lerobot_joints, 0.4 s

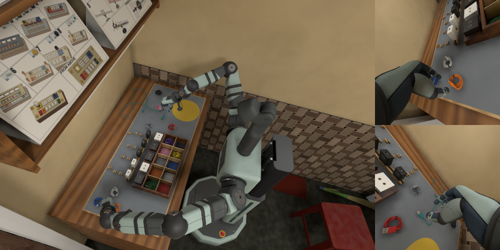R joints 151 52 33 118 49 4 -32, 502 -286 162, 1 1 -100, 100 -1 1, 14, tips 12 21 104, 13 58 105, 5 37 62, -8 34 55. L joints 122 39 18 69 -1 -42 -76, 604 327 85, -1 -1 -100, -65 76 0, 15, tips 13 -20 105, 13 -59 105, 5 -36 62, -8 -34 55. Torso joints 638. Base. Camera 292 559 1224, 4 -59 -81, -97 -21 10
{"right_j1.pos": 150.9, "right_j2.pos": 51.8, "right_j3.pos": 32.9, "right_j4.pos": 118.4, "right_j5.pos": 49.5, "right_j6.pos": 4.2, "right_j7.pos": -31.6, "right_grip.pos": 18, "right_thumb_x.pos": 12.5, "right_thumb_y.pos": 20.8, "right_thumb_z.pos": 104.3, "right_index_x.pos": 12.6, "right_index_y.pos": 58.3, "right_index_z.pos": 104.9, "right_middle_x.pos": 5.2, "right_middle_y.pos": 36.9, "right_middle_z.pos": 61.7, "right_ring_x.pos": -8.1, "right_ring_y.pos": 33.7, "right_ring_z.pos": 55.3, "left_j1.pos": 122.5, "left_j2.pos": 38.9, "left_j3.pos": 17.9, "left_j4.pos": 69.4, "left_j5.pos": -1.0, "left_j6.pos": -42.0, "left_j7.pos": -75.9, "left_grip.pos": 19, "left_thumb_x.pos": 12.8, "left_thumb_y.pos": -19.6, "left_thumb_z.pos": 104.8, "left_index_x.pos": 13.1, "left_index_y.pos": -58.7, "left_index_z.pos": 105.5, "left_middle_x.pos": 5.5, "left_middle_y.pos": -36.3, "left_middle_z.pos": 62.2, "left_ring_x.pos": -8.4, "left_ring_y.pos": -33.9, "left_ring_z.pos": 55.3, "t1.pos": 637.8, "forward.pos": 0.0, "left.pos": 0.0, "turn_left.pos": 0.0}

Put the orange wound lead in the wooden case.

{"right_j1.pos": 150.9, "right_j2.pos": 51.8, "right_j3.pos": 32.9, "right_j4.pos": 118.3, "right_j5.pos": 49.4, "right_j6.pos": 4.2, "right_j7.pos": -31.6, "right_grip.pos": 18, "right_thumb_x.pos": 12.4, "right_thumb_y.pos": 20.7, "right_thumb_z.pos": 104.3, "right_index_x.pos": 12.8, "right_index_y.pos": 58.6, "right_index_z.pos": 105.4, "right_middle_x.pos": 4.7, "right_middle_y.pos": 37.7, "right_middle_z.pos": 61.1, "right_ring_x.pos": -8.1, "right_ring_y.pos": 33.6, "right_ring_z.pos": 54.9, "left_j1.pos": 120.9, "left_j2.pos": 39.6, "left_j3.pos": 17.5, "left_j4.pos": 71.9, "left_j5.pos": -2.1, "left_j6.pos": -38.6, "left_j7.pos": -76.7, "left_grip.pos": 19, "left_thumb_x.pos": 12.8, "left_thumb_y.pos": -19.9, "left_thumb_z.pos": 104.6, "left_index_x.pos": 12.3, "left_index_y.pos": -57.9, "left_index_z.pos": 104.7, "left_middle_x.pos": 5.4, "left_middle_y.pos": -36.2, "left_middle_z.pos": 62.2, "left_ring_x.pos": -8.4, "left_ring_y.pos": -33.9, "left_ring_z.pos": 54.5, "t1.pos": 637.8, "forward.pos": 0.0, "left.pos": 0.0, "turn_left.pos": 0.0}
